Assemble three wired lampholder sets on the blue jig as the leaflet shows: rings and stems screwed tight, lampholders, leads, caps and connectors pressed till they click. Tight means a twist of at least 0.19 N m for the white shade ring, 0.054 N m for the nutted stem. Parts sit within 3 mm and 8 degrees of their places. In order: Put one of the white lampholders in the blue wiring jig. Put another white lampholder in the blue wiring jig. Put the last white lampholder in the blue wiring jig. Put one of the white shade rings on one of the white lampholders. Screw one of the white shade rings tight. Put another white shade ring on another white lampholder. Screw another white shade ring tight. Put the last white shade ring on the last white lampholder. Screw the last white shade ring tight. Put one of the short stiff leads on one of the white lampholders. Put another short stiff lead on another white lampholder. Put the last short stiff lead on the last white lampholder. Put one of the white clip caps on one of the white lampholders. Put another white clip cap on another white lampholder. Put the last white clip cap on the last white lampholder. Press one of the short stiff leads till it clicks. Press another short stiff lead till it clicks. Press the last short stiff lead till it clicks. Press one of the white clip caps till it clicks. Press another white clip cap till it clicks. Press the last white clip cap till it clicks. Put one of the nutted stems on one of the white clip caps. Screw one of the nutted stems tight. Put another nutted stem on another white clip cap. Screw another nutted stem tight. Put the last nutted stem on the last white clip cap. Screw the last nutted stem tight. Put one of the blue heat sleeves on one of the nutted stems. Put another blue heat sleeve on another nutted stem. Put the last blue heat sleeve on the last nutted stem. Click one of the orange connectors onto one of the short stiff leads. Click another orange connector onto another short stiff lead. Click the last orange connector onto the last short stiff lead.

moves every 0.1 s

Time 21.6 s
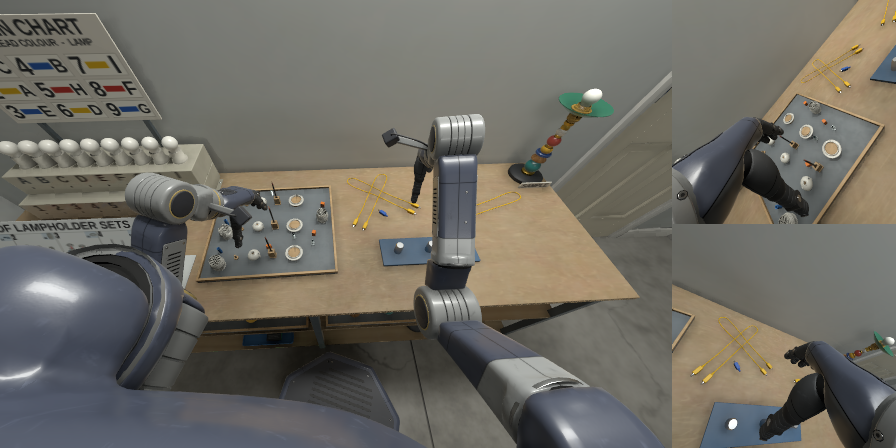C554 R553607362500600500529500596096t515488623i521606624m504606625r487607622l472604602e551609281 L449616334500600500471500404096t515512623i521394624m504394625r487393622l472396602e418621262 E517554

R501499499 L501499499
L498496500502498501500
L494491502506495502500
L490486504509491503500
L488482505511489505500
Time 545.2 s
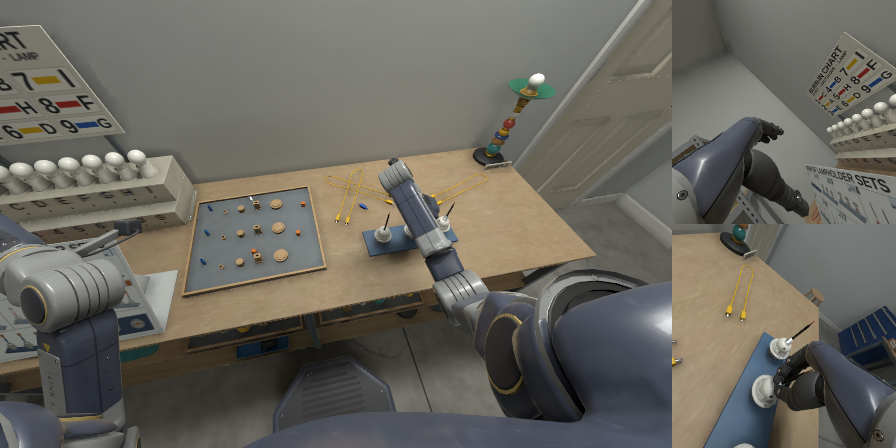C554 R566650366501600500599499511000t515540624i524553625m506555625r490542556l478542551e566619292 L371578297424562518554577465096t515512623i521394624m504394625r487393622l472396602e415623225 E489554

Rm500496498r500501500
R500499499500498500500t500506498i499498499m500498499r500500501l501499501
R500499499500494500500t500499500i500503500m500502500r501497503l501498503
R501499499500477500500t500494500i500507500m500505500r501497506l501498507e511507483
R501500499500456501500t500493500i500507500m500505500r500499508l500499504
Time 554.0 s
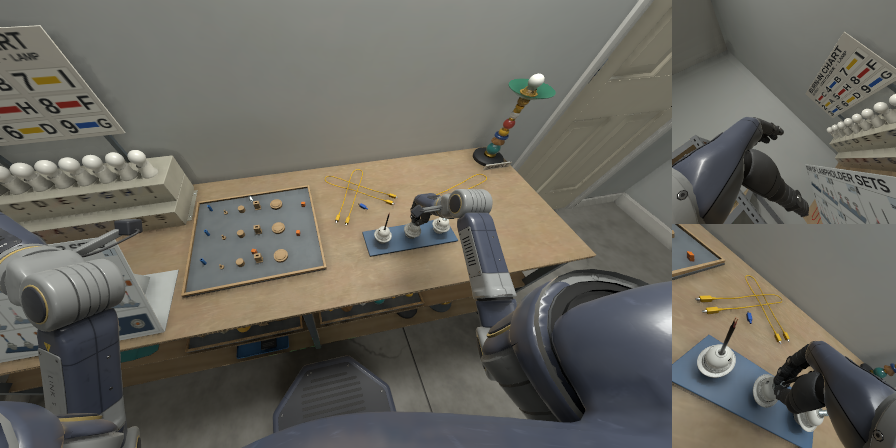C554 R566650365499600500491500600000t515539623i523552624m506556626r490540560l479539555e582623267 L371578297424562518554576465096t515512623i521394624m504394625r487393622l472396602e415623225 E489554

R500499499500554499500t500507498i499497499l501501498
R500500499500554499500r500501497l500501498e484503515
R500500499500555499500l500501498
R501499499500557499500
R501499500499558499500r500501499l500501499e492485548
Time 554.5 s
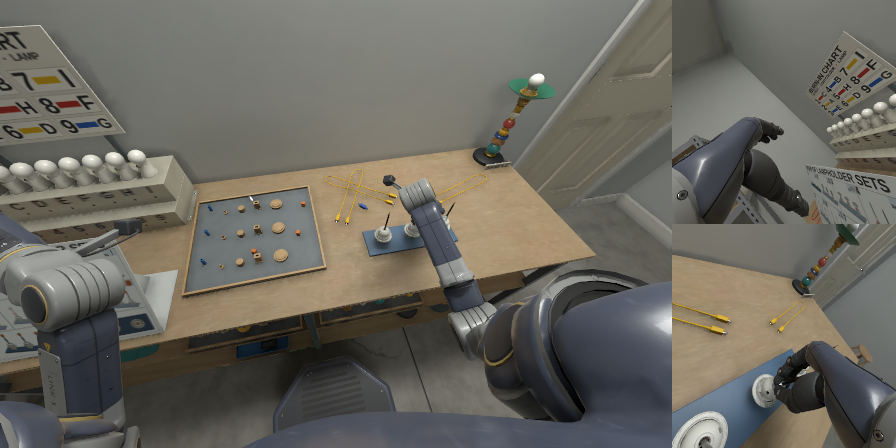C554 R566650366500600500581500559000t515539623i523551624m506556625r490541557l478541552e573624277 L371578297424562518554576465096t515512623i521394624m504394625r487393622l472396602e415623225 E489554

R501500500499557499500
R500499499500544499500
R499499498500522500500t500508497i500499499r499501499
R500499498t500506498i500499500m500494498
Rt499504499i501500500
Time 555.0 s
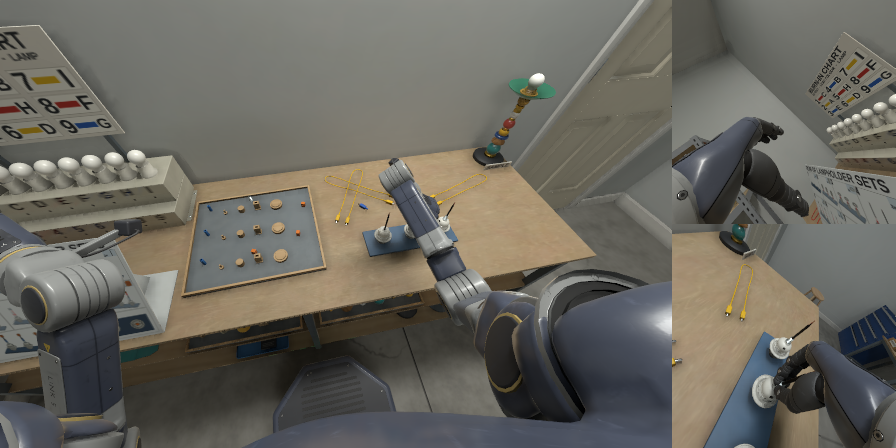C554 R566650366500600500599500511000t515539623i523552625m506556626r490542556l478542551e568619292 L371578297424562518554577465096t515512623i521394624m504394625r487393622l472396602e415623225 E489554

Rt499505499i500499500r500501500
R500499499500498500500t500503499m500497498
R500499499500496500500t500501500i499500500m500500499r500499500
R501500498500483500500t500499500i500502500m500501500r500499500
R501500498500461500500t500497500i500503500m500502500e516512469
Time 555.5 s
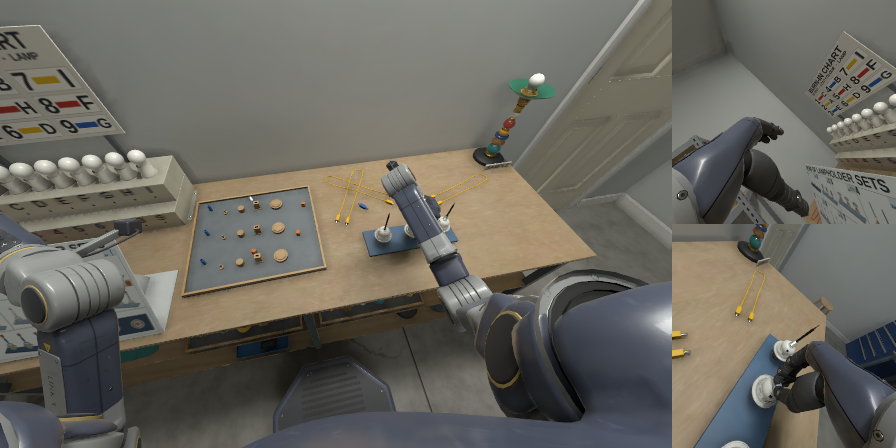C554 R566650365500600500595500530002t515538624i523553625m507557626r490542556l478542551e569620289 L371578297424562518554576465096t515512623i521394624m504394625r487393622l472396602e416623225 E489554

R501500498500446500500t500497500i500504500m500503500
R500499498500441500500
R500499498501442501500e507510459
R500499499501444501500
R500499500501445500500
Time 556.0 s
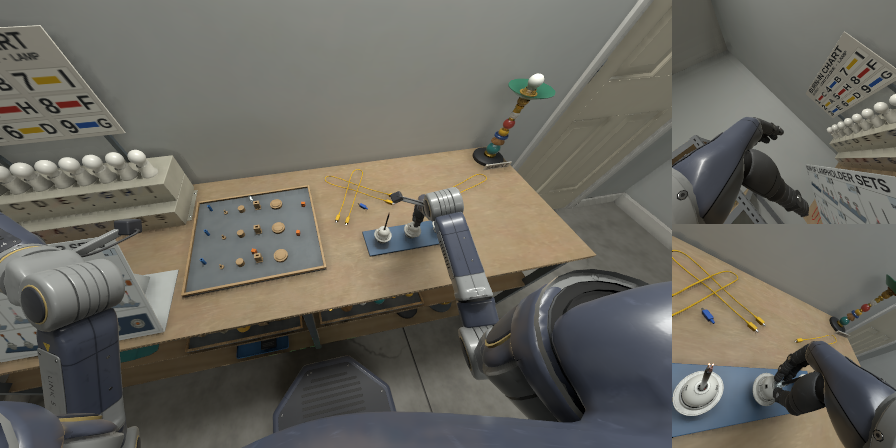C553 R566651365500600499521501598008t515535624i523557625m507560626r490542556l478542551e575626269 L371578297424562518554576465096t515512623i521394624m504394625r487393622l472396602e415623225 E489554

R501499500501445500500e525491494
R502499500501444501500t500499500i500503500m500501500r500498502l500500502
R502499499501442501500t500498500r500499506l500499503
R502499499501441501500i500503500r500499506l500499503
R501498500500441501500i500502501l501497504
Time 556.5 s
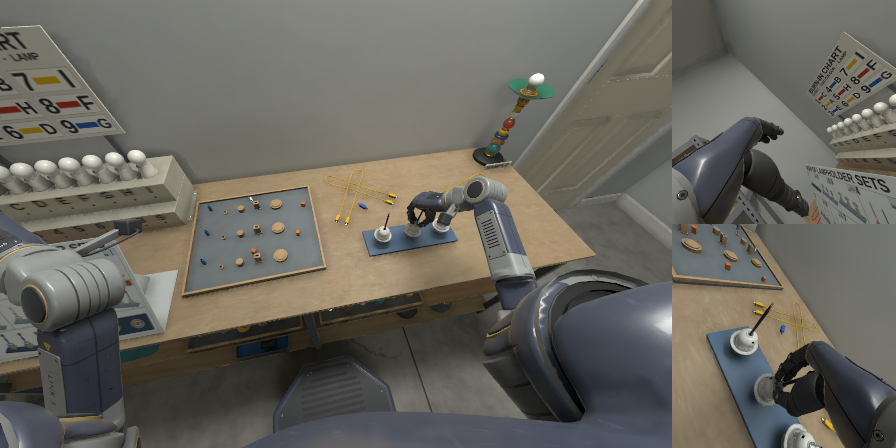C553 R566651365501600500424501565011t515534624i523560625m507561626r490540562l478541554e591616274 L371578297424562518554577465096t515512623i521394624m504394625r487393622l472396602e415623225 E489554

R501498501500441502500r500500502l501498504
R500497501500440502500r500500502
R500497501501448501500r500500502
R499497501501471501500r500500502l500500502
Rr500500502
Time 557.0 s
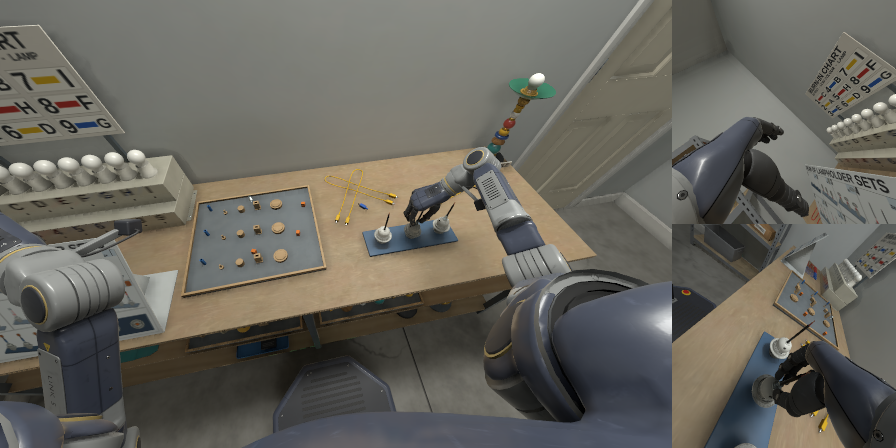C554 R566650365499600500401499489012t515533624i523561626m507561626r490540565l479539559e595600296 L371578297424562518554576465096t515512623i521394624m504394625r487393622l472396602e415623225 E489554

R500498498500499500500
hold
Rt500503501i500494500m500494500
R500500499500501500500
R500500499500502500500t500504500i500493499m500494499
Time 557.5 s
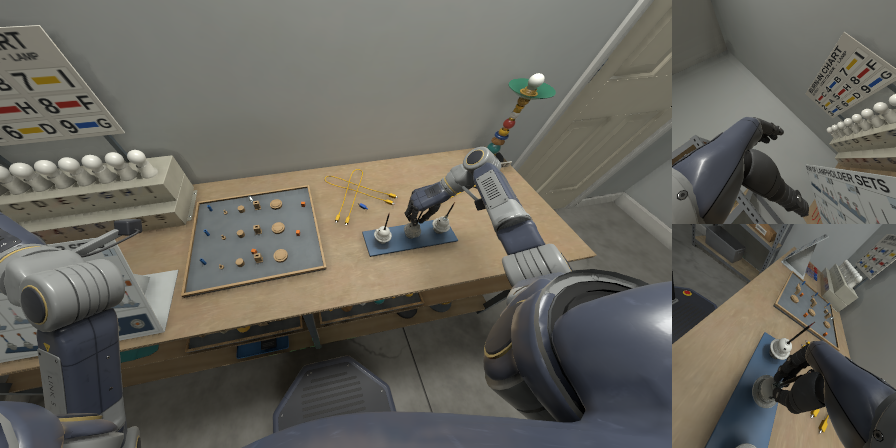C554 R566650365499600500401499489005t515536625i523556626m507556626r490540566l478539559e595600297 L371578297424562518554576465096t515512623i521394624m504394625r487393622l472396602e415623225 E489554

R500500499500503500500t500506499i500494499m500494499
R500499499500505500500t500502499i500497499m500499499
R500499499500508500500t500506498m499498499r500500499
R500500498500517500500t501510497i499496498m499496498r500500497l501501498e505509484
R500500498500535500500t501512496i498495498m499495498
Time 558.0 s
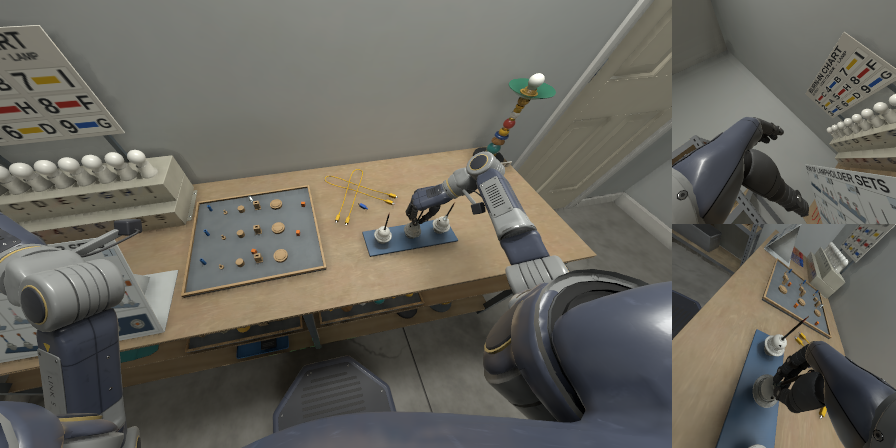C554 R567650365500600500401500512000t515538624i524554625m506553625r490540564l479539558e596603292 L371578297424562518554576465096t515512623i521394624m504394625r487393622l472396602e415623225 E489554

R500500498500550500500r500500497l501501497
R499499498500556500500t501511496i499495498m500496498r500500497
R499499498500557500500l500500498
R498499499500557500500t502510497r500500497l500500498e474528467
R498499499500556500500l500500498
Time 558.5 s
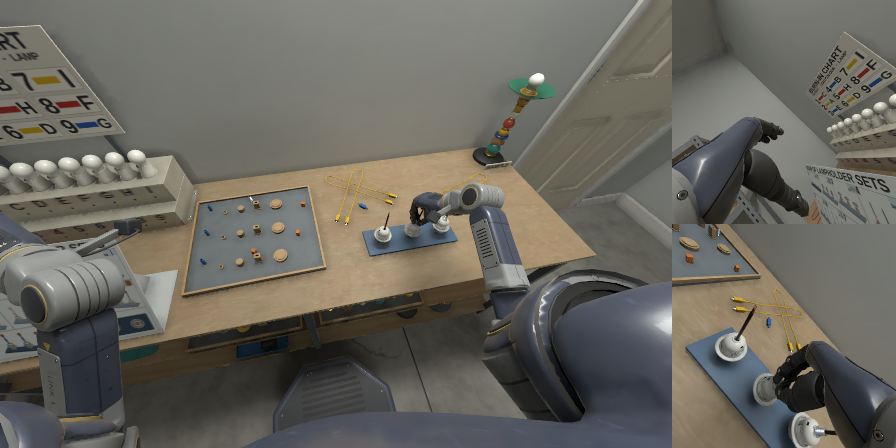C554 R566650365500600500461500592000t514540624i524553625m506553625r490540560l479540555e588619270 L371578297424562518554576465096t515512623i521394624m504394625r487393622l472396602e415623225 E489554

R498499500500555499500
R498499500500555499500r500501497l500501498
R499499500500554499500
R499500500500554499500e489499523
R500500500500555499500r500501499l500501498
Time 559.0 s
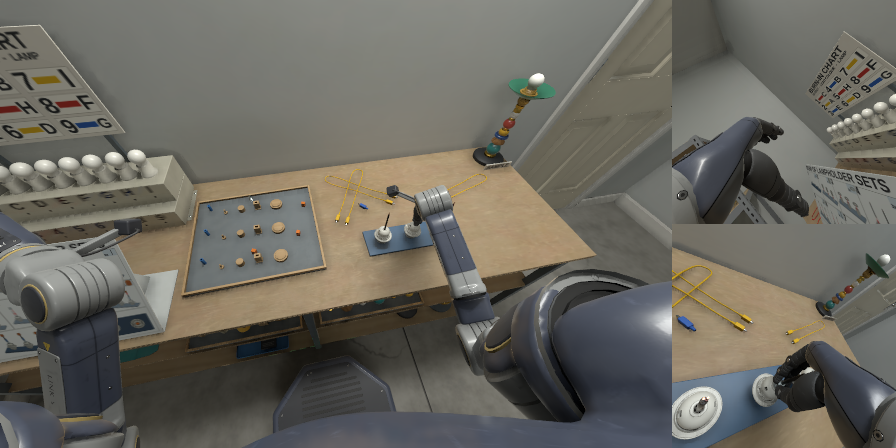C553 R566650365500600500558500581000t514540624i524553625m506553625r490541557l478541552e575626271 L371578297424562518554576465096t515512623i521394624m504394625r487393622l472396602e415623226 E489554

R500499500499557499500
R500499500499558499500e489483551
R500499500499554499500r499501499
R500499500499533499500
R500499499499512500500
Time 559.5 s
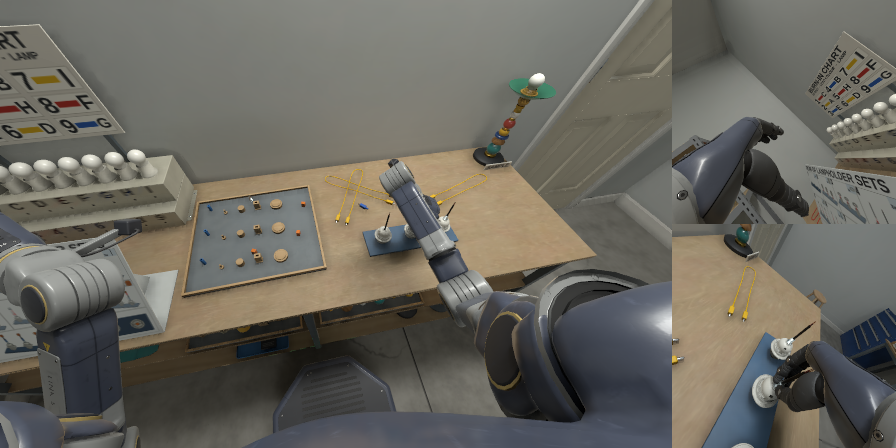C554 R566650365500600500599500512000t514540624i524553625m506553625r490542556l478542551e569619291 L371578297424562518554576465096t515512623i521394624m504394625r487393622l472396602e415623225 E489554

Rt502508498
Rt502506498i498496499m500497499
Ri498497499m500498499
R501499499499498499500t502503498i499499499m500500499r500500502l500499501
R501499499500492500500t501497500i500503500m500505500r500498506l501498505
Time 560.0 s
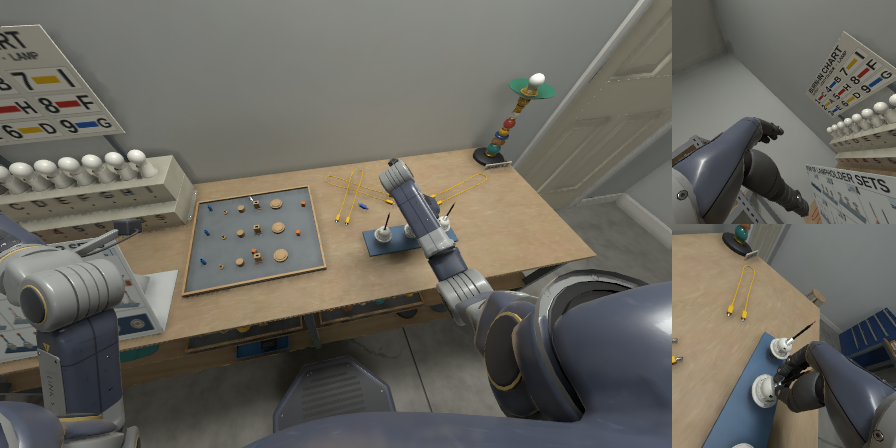C554 R566650366501600499599499514000t514539624i524555625m506553624r490542557l478541551e569619292 L371578297424562518554576465096t515512623i521394624m504394625r487393622l472396602e415623225 E489554

R501499498500472500500t501494501i500506500m500508501l500499505
R501499498500452500500t501494501i500506500r500499507l501498507e517514461
R500500498500443500500i500505500m500505501
R500500498500442501500i500502500m500501500r500499503
R500499499501443501500r500500502e508507464
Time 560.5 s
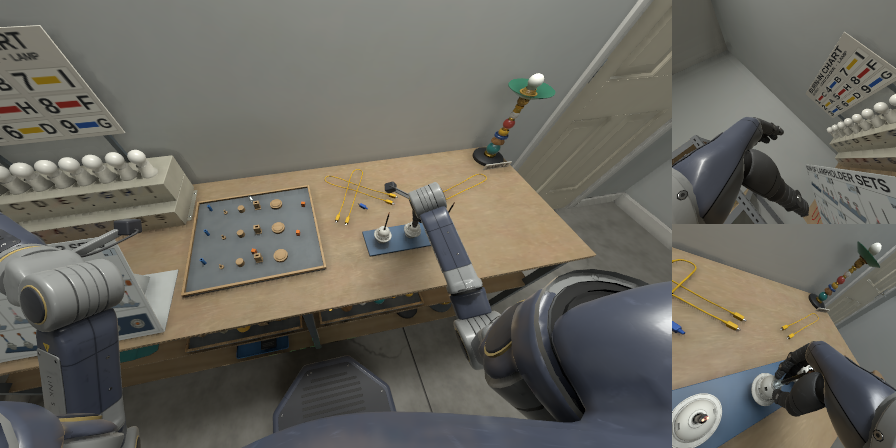C553 R566650365500600499549501587013t515533624i524561625m506561626r490540565l479539559e574625274 L371578297424562518554576465096t515512623i521394624m504394625r487393622l472396602e415623226 E489554

R500499499501445500500
R500500499501445500500
R501500500501445501500e531486500
R502500500500443501500
R502499499500442501500
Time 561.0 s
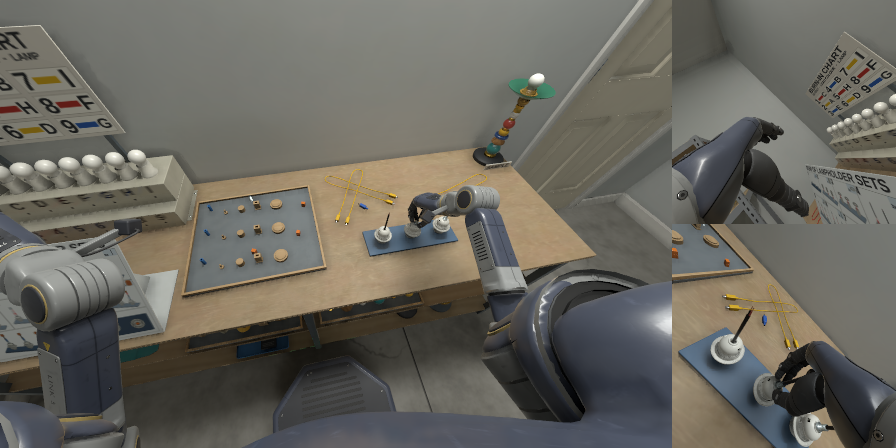C553 R566651365502600500449501586013t515533624i524561625m506561625r490540566l479539559e588620269 L371578297424562518554577465096t515512623i521394624m504394625r487393622l472396602e415623226 E489554

R501499499500441502500
R501498500500441501500
R500498501500441501500
R499498500499442501500
R499497500500459501500
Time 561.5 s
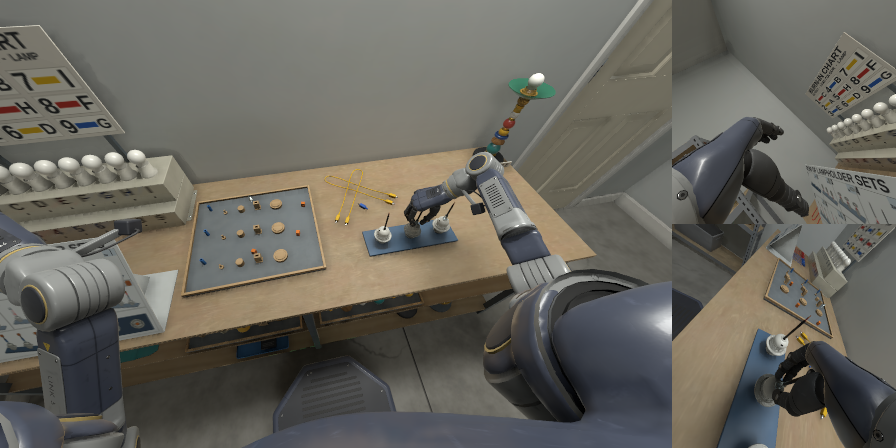C554 R566651365500600500400500496013t515533624i524561625m506561625r490540566l479539559e596602292 L371578297424562518554577465096t515512623i521394624m504394625r487393622l472396602e415623225 E489554

R499497500500482501500
hold
hold
R500499499500501500500t500502500i500498500m500498500
R499499500500502500500t500505500i500495500m500495500
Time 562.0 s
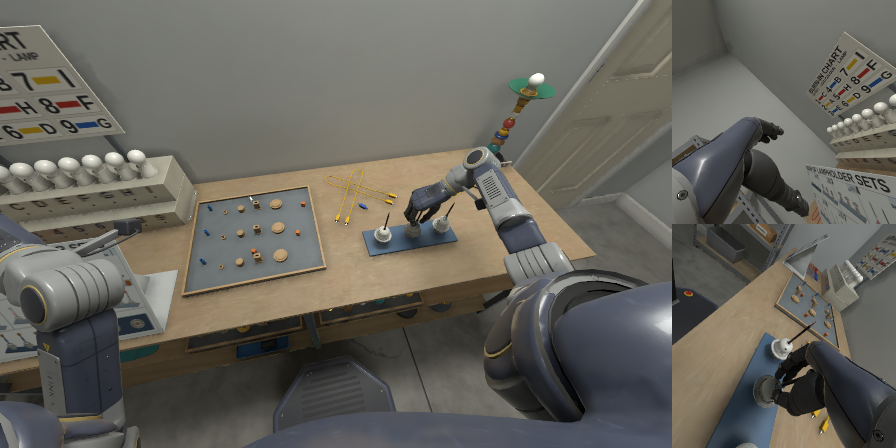C554 R566650366500600500401500489011t515534625i524560625m506560626r490540566l479539559e595599297 L371578297424562518554577465096t515512623i521394624m504394625r487393622l472396602e415623225 E489554

R499500500500503500500t500505500m500495500
R500500499500504500500t500505500i500495500m500494500
R500499499501508500500t499500500i500495500m500494500
R499499499501514500500i500495500m500499500
R500500498500531500500t500504499i499499500m500498499e505518471
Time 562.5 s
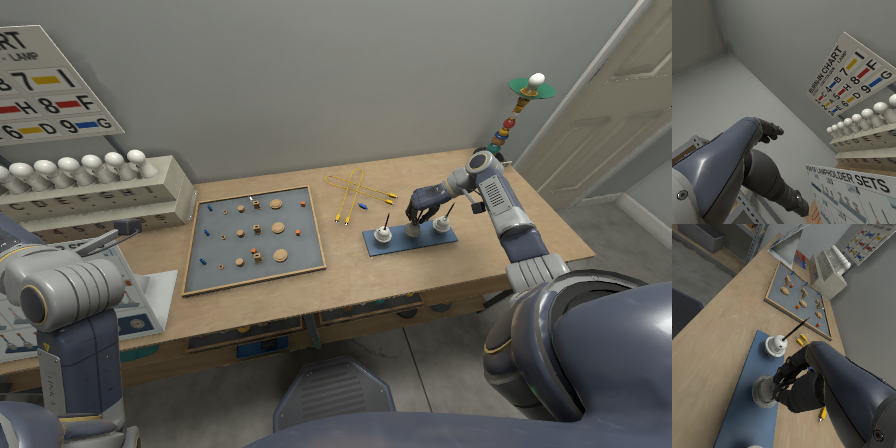C554 R566650366500600500400500508003t515535625i524553626m506554626r490540566l479539559e596602293 L371578297424562518554576465096t515512623i521394624m504394625r487393622l472396602e415623225 E489554

R500500498500547500500t501510497i499499499m500497498r500500498l500501499
R500500497500554500500t501512496i499498498m500496497r500500497l501500497
R499500498500555500500i499496498m500495497
R498499499500555500500t502510497m499493497r500500497l501501497
R498498499500556500500t502510497i499495498r500500497l501500497e472525474
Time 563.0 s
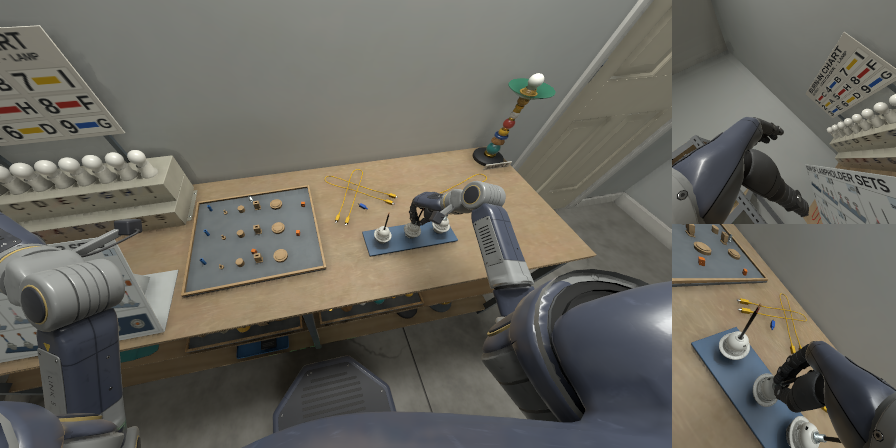C554 R566651365500600500454500589000t515539624i523553625m506555626r490540562l479539556e590618271 L371578297424562518554577465096t515512623i521394624m504394625r487393622l472396602e415623225 E489554

R498498499500556499500
R498499499500555499500r500500497l500500498
R499499499500556499500m500494497l500500498
R499499499500556499500e484502521
R499499500500556499500t501511496i499497499r500501497l500501498
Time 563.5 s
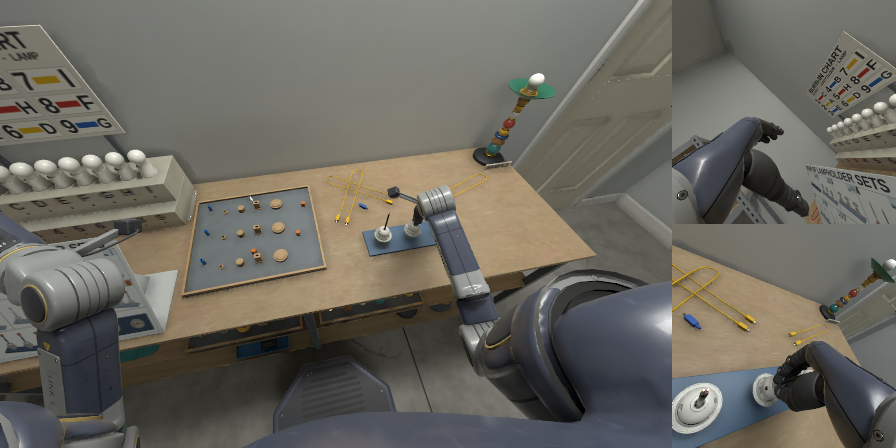C554 R566650365499600500554501584000t515540624i524553625m506554626r490540559l479539553e576625270 L371578297424562518554576465096t515512623i521394624m504394625r487393622l472396602e415623225 E489554

R500499500500552499500
R500498500500533498500
hold
Rr500501499l500501499
R501498499500500500500
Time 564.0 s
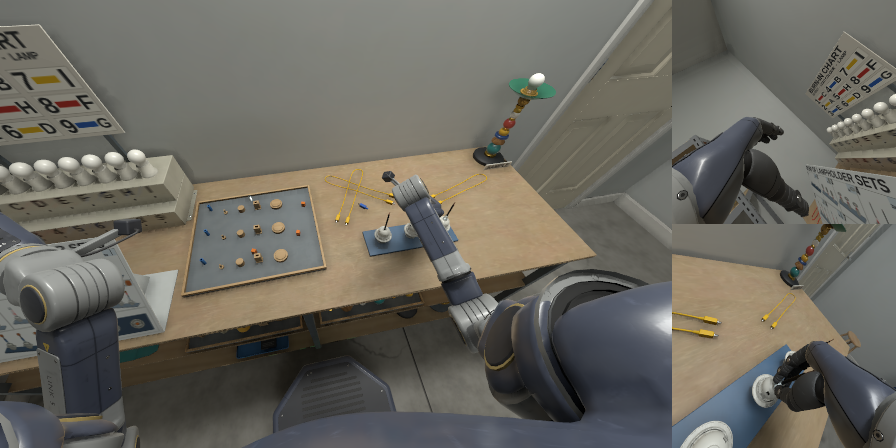C554 R566650365500600500582499557000t515540624i524553625m506554625r490542556l478541551e573623281 L371578297424562518554576465096t515512623i521394624m504394625r487393622l472396602e415623225 E489554

Rl500501500
R500498499500498500500t501506498i499499499m500497498r500500502l500499501
R500499499500492500500t501498500i500504500m500503499r500499506l501499503
R501499499500474500500t500493501i500507501m500507500l501498507e508504481
R501499499500455500500t500493501i500507501m500507500l500499505
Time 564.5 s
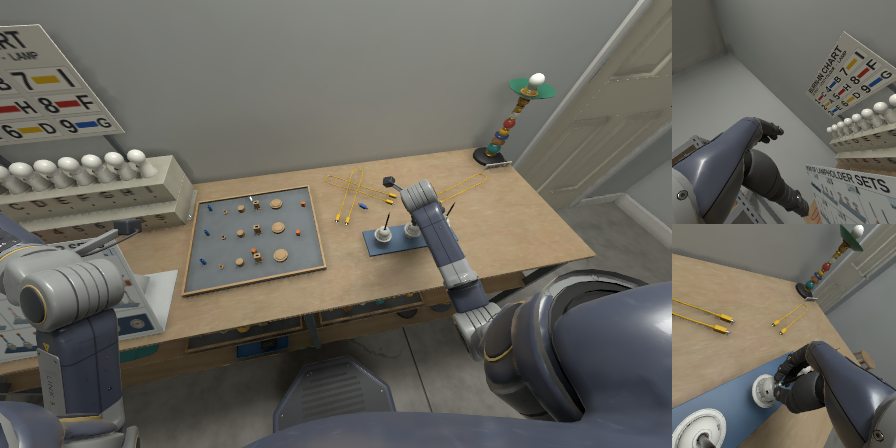C554 R566650365500600500564500577008t515536624i524558625m506559625r490541562l479539556e575624277 L371578297424562518554576465096t515512623i521394624m504394625r487393622l472396602e415623225 E489554

R501500498500447500500t500494500r500500502
R500501498500445500500t500497500i500502500r500500502l500500502e514499477
R500501499500445500500t500499500
R501501499500445501500r500500502
R501501499500445501500m500499500r500500502l501500501
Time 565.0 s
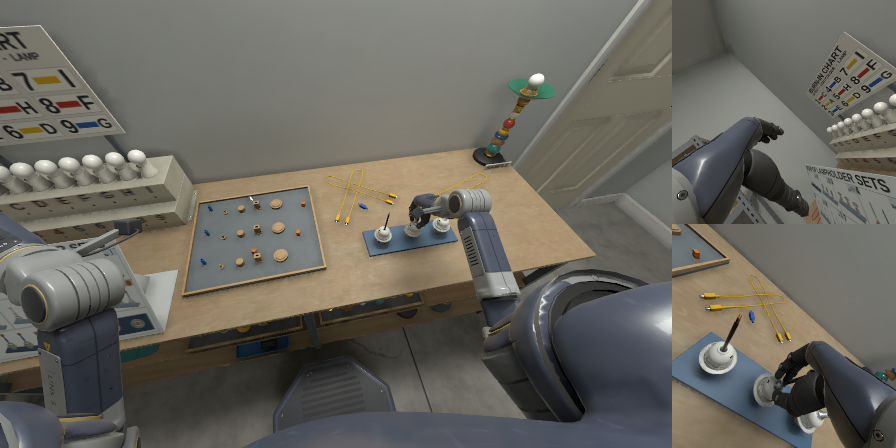C554 R566651365501600500467501595015t515532625i524562626m506562625r490541564l478539559e585622268 L371578297424562518554576465096t515512623i521394624m504394625r487393622l472396602e415623225 E489554

R501500499500448501500
R500499499500467501500r500499501l500500501
hold
R499499499500498501500
hold
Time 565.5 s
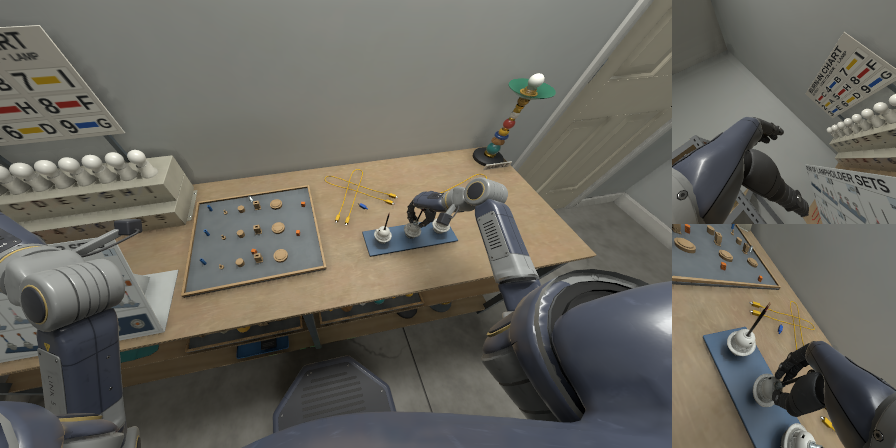C554 R566651365500600500433500575015t515532625i524562626m506561625r490540566l478539560e593616273 L371578297424562518554576465096t515512623i521394624m504394625r487393622l472396602e415623225 E489554

hold
Rt500505500i500495500m500496500
Rt500506500i500494500m500495500
Rt500506500i500494500m500495500
Rt500506500i500493500m500495500
Rt500506500i500494500m501500500
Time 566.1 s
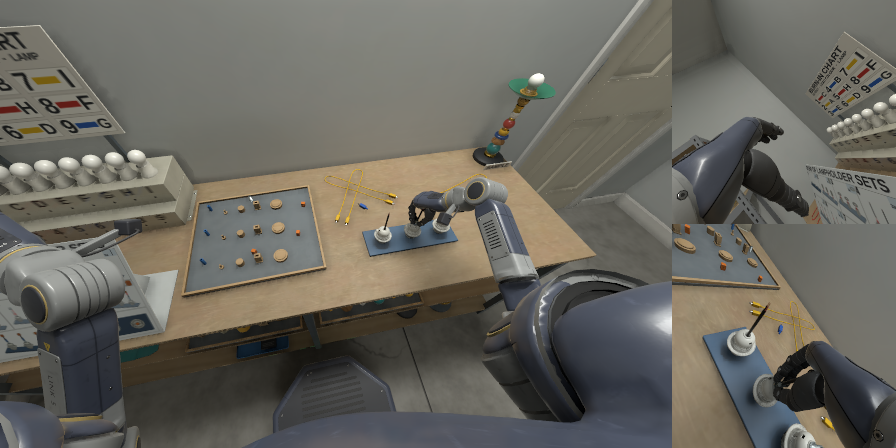C554 R566651365500600500433500575004t515537625i524555626m506557626r490540566l478539560e593615273 L371578297424562518554576465096t515512623i521394624m504394625r487393622l472396602e415623225 E489554

Rt501505498i499498498m500498498
Rt501507497i499498498m500497498r500500497l501500497
Rm500495498
Rr500500497
R500501499r500500497l500500498
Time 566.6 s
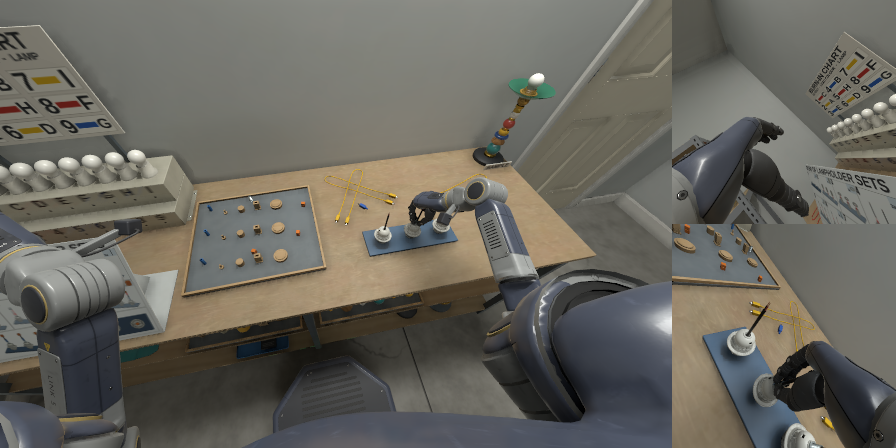C554 R566651365500600500434500575002t515538625i524553625m506557626r490540563l479539557e593615273 L371578297424562518554576465096t515512623i521394624m504394625r487393622l472396602e415623225 E489554

R499503499t501507498r500500497l500500498
R499505498r500500497l500500498
R499507498500503500500t501509497i499497499r500501497l501501498
R500507499500515500500m499495498l501501498e494507490
R500506499499527500500t501510496m499494497r500501498l500501498
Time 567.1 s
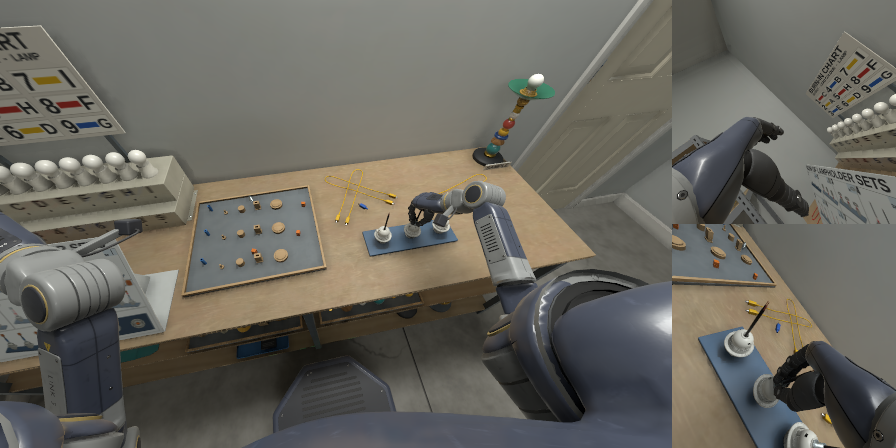C553 R566652366500600501441499581001t515539624i524553625m506557626r491540559l479540554e592617271 L371578297424562518554577465096t515512623i521394624m504394625r487393622l472396602e415623226 E489554

R500506498499533500500r499501498l500501498
R500506499499535500500t502509497i499497498
R500506499499535500500
R501505499499535500500i499497499r500501499l500501499
R501505499499536500500
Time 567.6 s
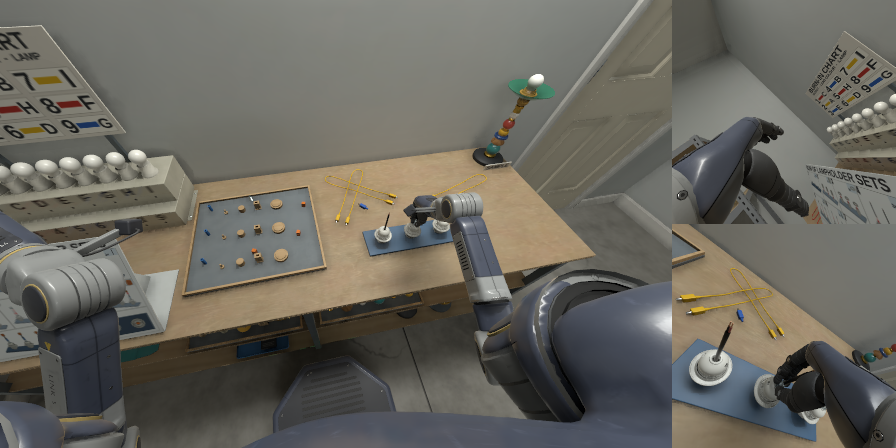C553 R566652366500600501500499600001t513539624i524553624m506558625r490541557l479541552e580624267 L371578298424562518554576465096t515512623i521394624m504394625r487393622l472396602e415623226 E489554

R501505499499533500500
R502505499499521499500
hold
R503505498499502500500
hold
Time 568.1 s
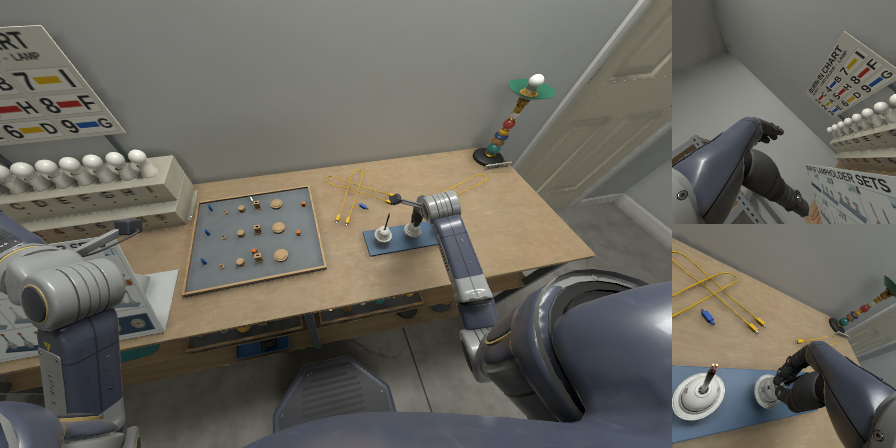C553 R566652366500600501531499595001t513539624i523551624m506558625r490542556l478542551e576626268 L371578297424562518554576465096t515512623i521394624m504394625r487393622l472396602e416623226 E489554

Rt504507498i499500500m500495498r500501500
R502503498t501502499i499500500m500498499
R502501498t500499500i500501500m500501500r500499500
R503499498t500497500i500502500m500502500r500499500
R503498498t500496500i501503500m500503500e505498502
R503495499t500495500i500504500m500504500
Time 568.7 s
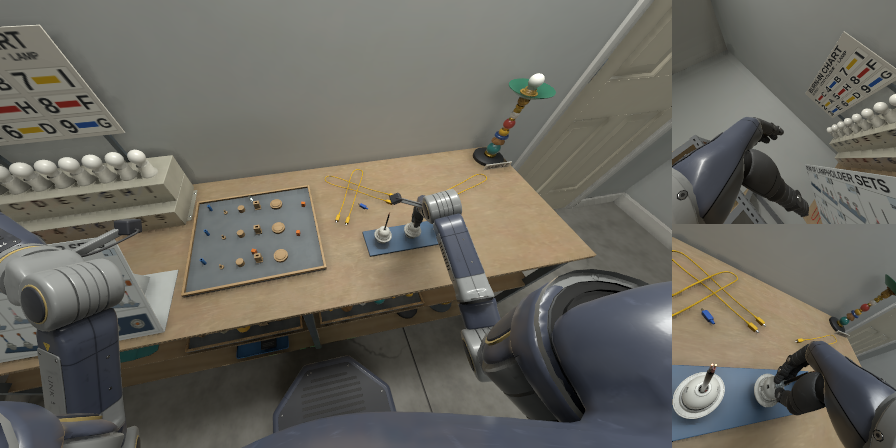C554 R566651365500600500531500595007t513536624i523554624m506561626r490542556l478542551e577625268 L371578297424562518554576465096t515512623i521394624m504394625r487393622l472396602e415623225 E489554

R502493499t501494501i501511501m500505500r500500503l500498504
Rt502495501i500512501m500502500r500499503l500499503
R500498499i500510500r500499507l501498506
Rt501498500i500502500l500500503
Rl500500503
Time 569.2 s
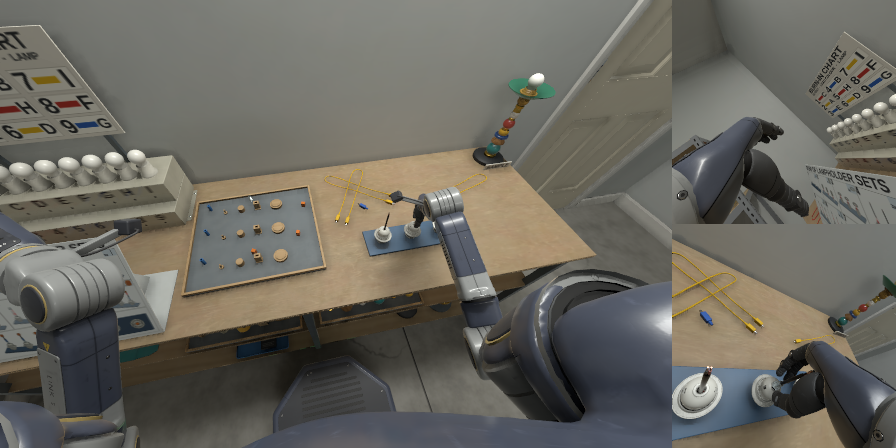C554 R566650365500600500531500595020t515530624i524566625m506564626r490540563l478540557e578625269 L371578297424562518554577465096t515512623i521394624m504394625r487393622l472396602e415623225 E489554

Rt500502500i500497500m500497500r500500503l500499503
Ri500501500m500499500
R501499499500499500500t501508498i499498499m500497498r500500501l501499501
R500499499500497500500t500501500i500497500m500499500r500500501l500500501
R500500499500496500500t501504499i500498500m500497499l501500500
R500500499500492500500t501508497i500496499m500495498r500500498l500501498
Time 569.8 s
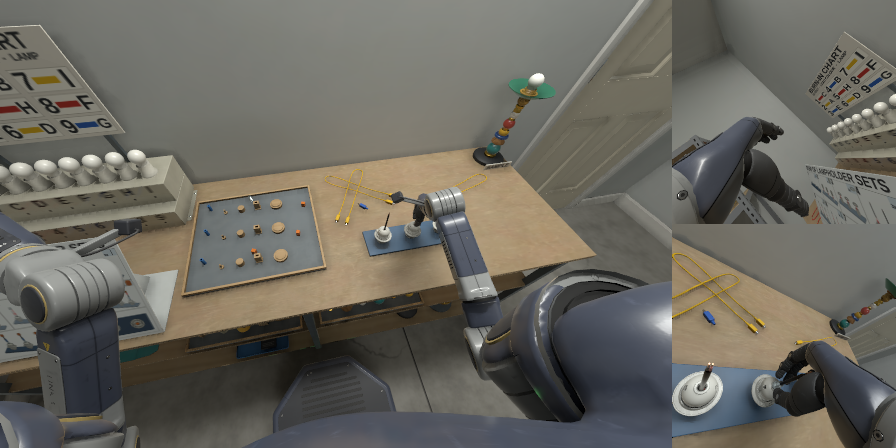C554 R566650365500600500528500596012t515534624i524562625m506561625r490540566l479539560e578625269 L371578297424562518554576465096t515512623i521394624m504394625r487393622l472396602e415623225 E489554

R501500499501487500500t500498500i500499500m500501500r499500500l501500500
R501500499501476500500m500502501r500500501l500500501
R500501499500466500500t499493502
R501501499500461500500e526487503
R501501499500460501500t500499500
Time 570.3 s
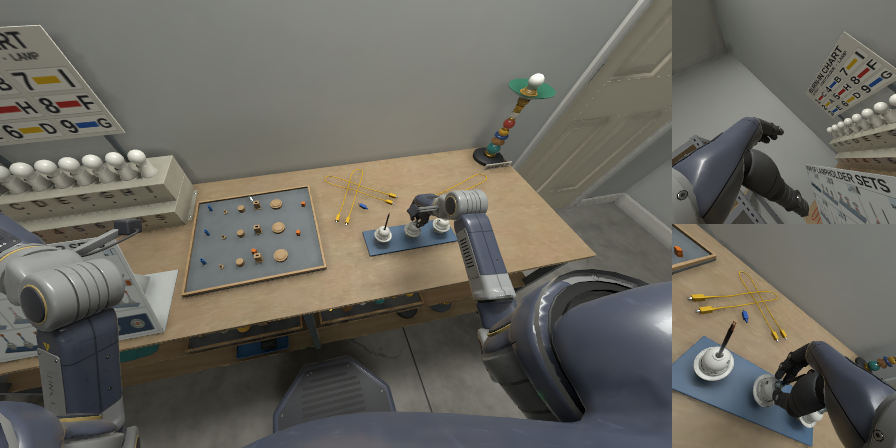C553 R566650365501600500479500598014t515532624i524561625m506561625r490540566l479539560e585622267 L371578297424562518554576465096t515512623i521394624m504394625r487393622l472396602e415623226 E489554

R502501499500460501500
R501501500500462500500
R500499500500476500500
hold
hold
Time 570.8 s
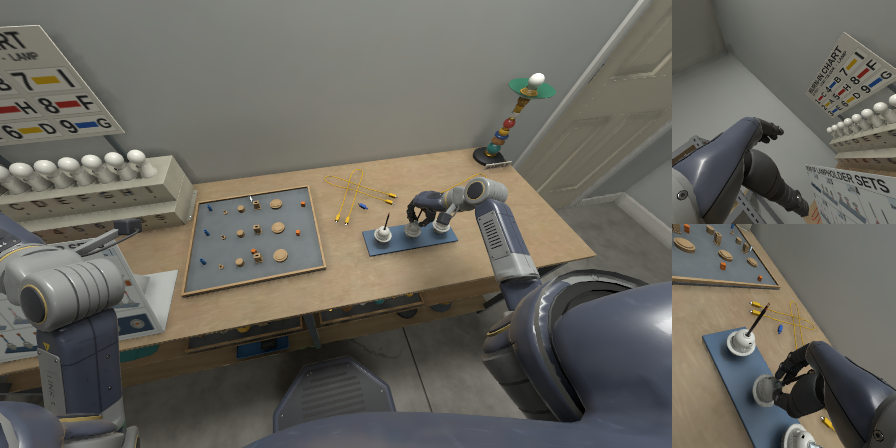C554 R566651365500600500433500575014t515532624i524561625m506561625r490540566l479539560e594615273 L371578297424562518554576465096t515512623i521394624m504394625r487393622l472396602e415623225 E489554

hold
hold
Rt500502500i500497500m500496500
R500500499t500503500i500496500
R500501499m500495500
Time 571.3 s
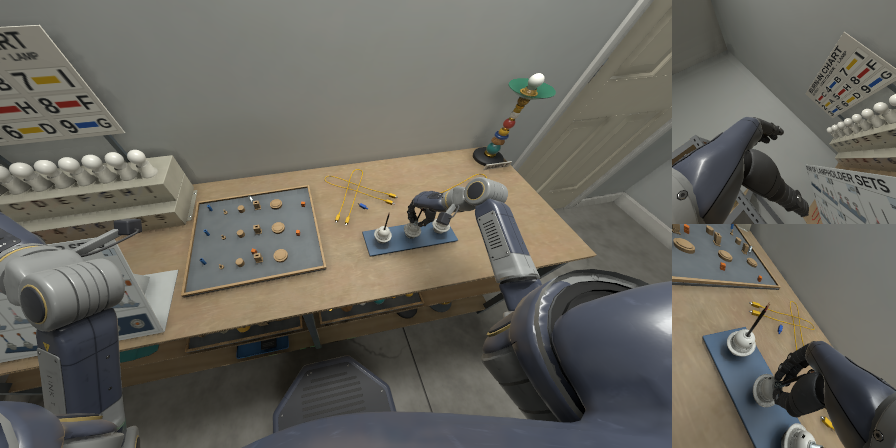C554 R566651365500600500434500575009t515534624i524558625m506558625r490540566l479539560e594615273 L371578297424562518554576465096t515512623i521394624m504394625r487393622l472396602e415623225 E489554

Rt500503500i500496500m500495500
Ri500496500
Rt500503500i500496500m501500500
Ri500495500
Rt500503501m500501500
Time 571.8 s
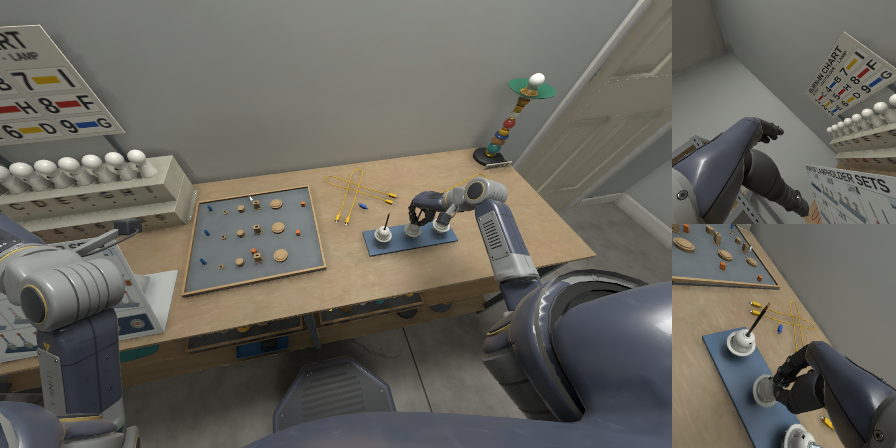C554 R566651366500600500434500575003t515537624i524554626m507556625r490540566l479539560e593615273 L371578297424562518554576465096t515512623i521394624m504394625r487393622l472396602e415623225 E489554

R500500498t500499500i500499500m500499500
Rt500504499i499498499m499496499r500500499l500500499
Rt501508497i498496498m500494498r500500497l500500497
Rl501500497
Rt501509497i499495498m500494498r500500497
Rr500500497l501501497
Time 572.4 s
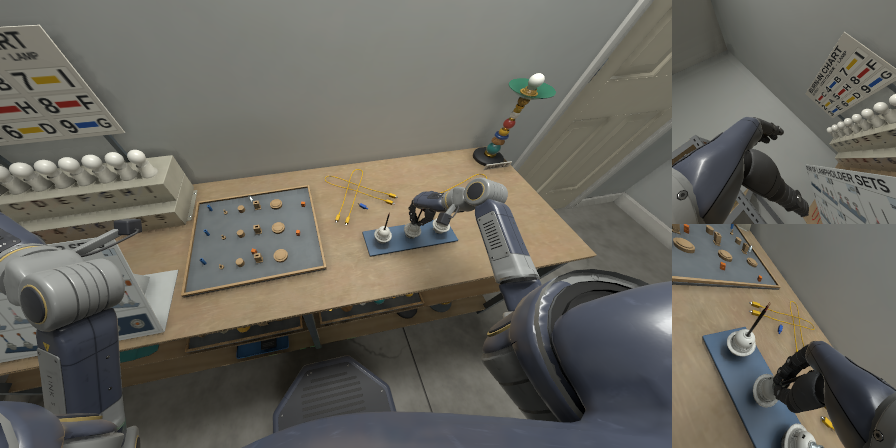C554 R566651365500600500434500575000t515539624i524553625m506555625r490540563l479539557e593615273 L371578297424562518554576465096t515512623i521394624m504394625r487393622l472396602e415623225 E489554

hold
R500502499r500500497
R500504499r500500497l500500498
R500506498
R501508498500502500500r500501497l500500498
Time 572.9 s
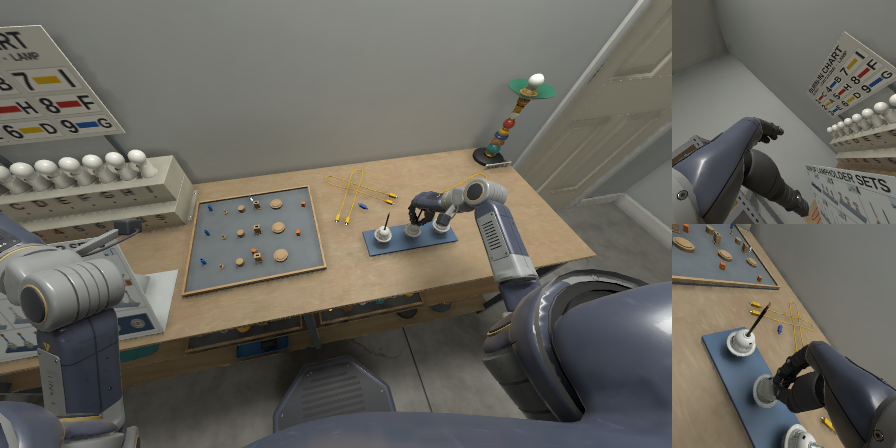C553 R566651366500600501434499575000t515538624i524552625m506554625r491540559l479540553e593616273 L371578297424562518554577465096t515512623i521394624m504394625r487393622l472396602e415623226 E489554

R501508498499514500500
R501508498499528500500
R500508498499534500500i499497499r499501499l500501499
R501508498498535500500e478515488
R501508498498535501500e478512492
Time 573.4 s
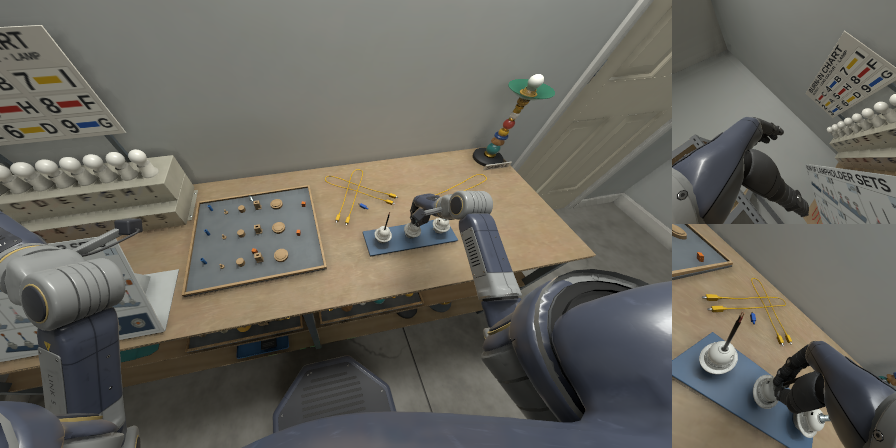C553 R566651366500600502481499598000t514538624i523550624m507555624r490542557l479541552e585622268 L371578298424562518554576465096t515512623i521394624m504394625r487393622l472396602e415623226 E489554

R501508498499535500500t503510497i500499500r500501499l500501499e478511496
R501508498498536500500e480509500
R501508498498534500500e484506505
R501508498499521500500e490503503
R502508497499508501500t506510497i500501500r500501500
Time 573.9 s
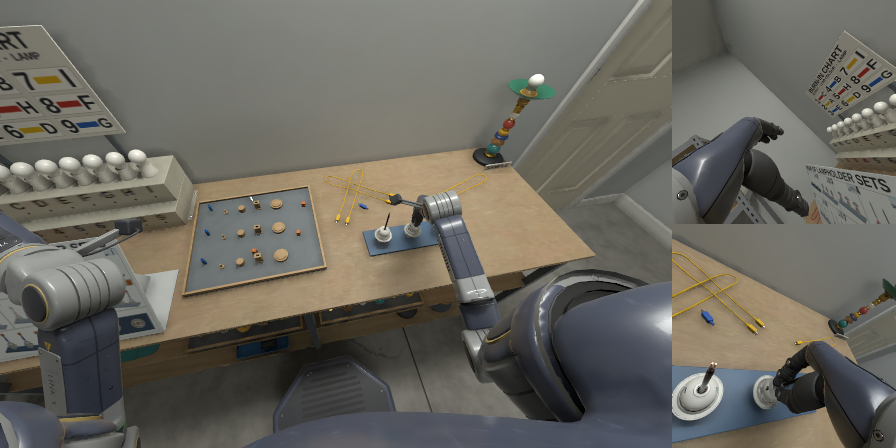C553 R566651366501600502531498595000t512538624i523548624m507556624r490542556l478542551e577626268 L371578298424562518554576465096t515512623i521394624m504394625r487393622l472396602e416623226 E489554

R502508497
hold
Rt503508497m499496499
R501506498t500503499m500498500
R501503498t499499500m500501500
R502502498t499498500i500502500m500502500
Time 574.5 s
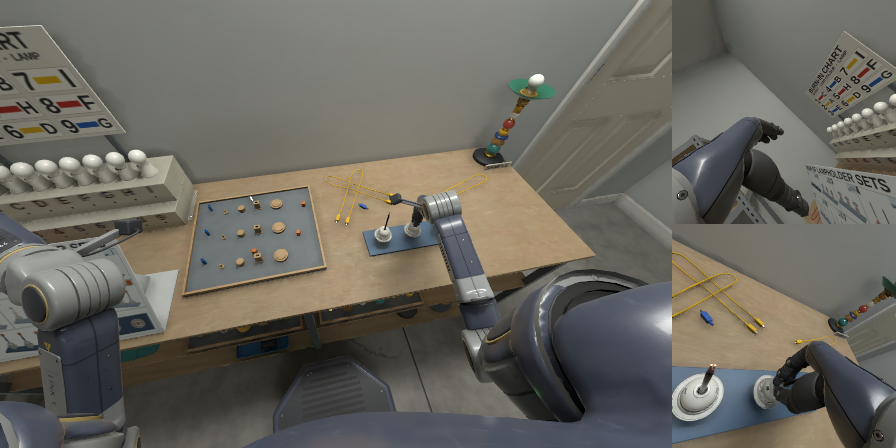C553 R566651366500600501531499595001t515537624i523549624m507556624r490543556l478542551e577626268 L371578297424562518554576465096t515512623i521394624m504394625r487393622l472396602e415623226 E489554

R502500498t499496500i500504500m500504500
R502497498t500496500i500505500m500505501
R502495499t500494500i502514501m500509501r500498503l500498504
R502495499i501515501m500509501r500499503l500499503
R501497499500500500500i500513501m500504501r500498506l501498506
